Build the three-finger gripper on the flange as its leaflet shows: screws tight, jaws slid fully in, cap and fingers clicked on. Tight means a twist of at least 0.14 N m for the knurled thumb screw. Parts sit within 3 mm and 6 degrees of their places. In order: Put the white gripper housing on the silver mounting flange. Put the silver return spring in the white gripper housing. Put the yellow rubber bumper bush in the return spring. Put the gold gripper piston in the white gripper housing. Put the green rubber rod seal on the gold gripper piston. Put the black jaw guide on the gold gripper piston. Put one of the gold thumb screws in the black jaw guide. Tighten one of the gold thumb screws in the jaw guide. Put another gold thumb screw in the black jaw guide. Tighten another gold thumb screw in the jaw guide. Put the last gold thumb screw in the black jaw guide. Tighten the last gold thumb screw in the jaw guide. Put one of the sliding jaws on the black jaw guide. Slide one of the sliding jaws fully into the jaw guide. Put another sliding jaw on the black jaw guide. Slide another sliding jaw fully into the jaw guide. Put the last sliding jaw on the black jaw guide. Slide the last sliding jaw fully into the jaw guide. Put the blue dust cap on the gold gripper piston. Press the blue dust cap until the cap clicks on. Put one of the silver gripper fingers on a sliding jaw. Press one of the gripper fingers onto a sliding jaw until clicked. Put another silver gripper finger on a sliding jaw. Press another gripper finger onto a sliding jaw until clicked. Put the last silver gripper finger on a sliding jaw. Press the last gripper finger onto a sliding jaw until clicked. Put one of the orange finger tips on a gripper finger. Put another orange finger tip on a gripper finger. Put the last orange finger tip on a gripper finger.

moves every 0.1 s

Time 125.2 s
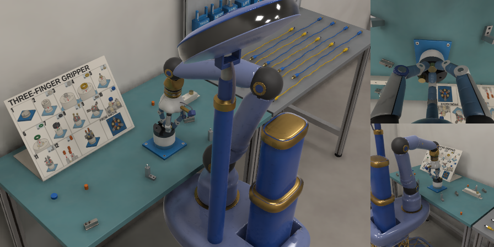C537 R490765594492599508403494476015t500485646i513507646m487508646e561688544

R500500501496554504500
R499500501496555504500
R500500500496555505500
R500500500496555505500t500503499i493499497m504496497
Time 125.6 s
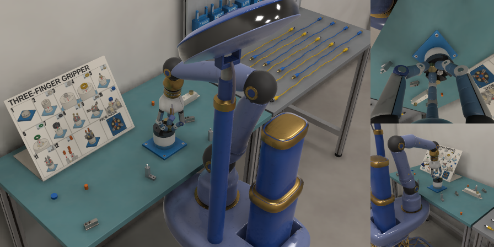C537 R490765594492599509412489546015t500485646i514507646m487508646e556687537

R500500501496554504500
R500500501496554504500
R500500500496555505500
R500500500496555505500
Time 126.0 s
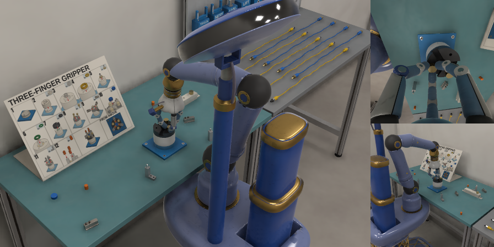C537 R490765594492599509485490598015t500485646i514508646m487508646e551687532

R500500501496555504500
R500499501496555504500
R500500500496554504500
R500500500496554504500
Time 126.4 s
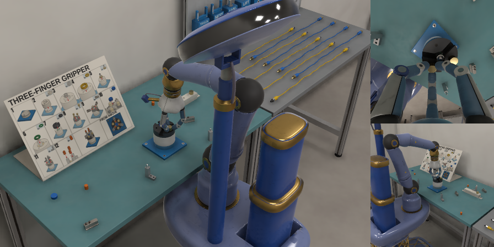C537 R490765594493599508562498578015t500485646i513508646m487507645e545687527

R500500500496555504500
R501500500496555504500
R500500500496555505500e493502493
R500500500496550504500e500501499
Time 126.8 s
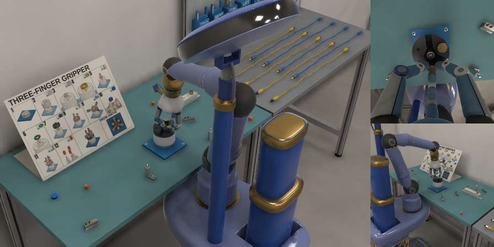C537 R490765594493599508600507507015t500484646i513508646m487508645e540688523

R500500500498532502500
R500500500i495497498m504498499
R500499500500502500500m503498499
Ri496498498
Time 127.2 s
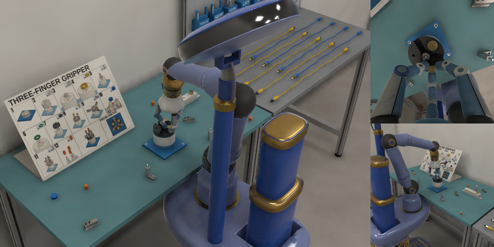C537 R490765594493599508597509478015t500484646i513508646m486508646e540688523

Rt500503499i497498499m503499499
R500499500t500501500i499499500m501499500
R500498500500496500500t500499500i501500500m499500500
R500497500502477499500t500499500i501501500m499500500
R500497500503456497500t500499499
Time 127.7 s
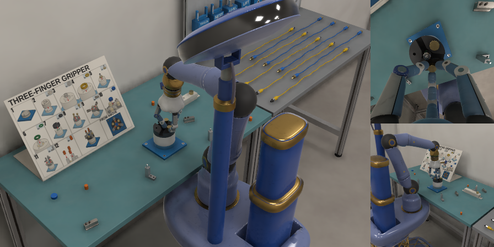C537 R490764594492599508599508493018t500483647i514508647m485508646e541688524

R500498500504447496500t500499500
R500500500504446496500
R501500500504445496500
R500500500504445496500m500501500
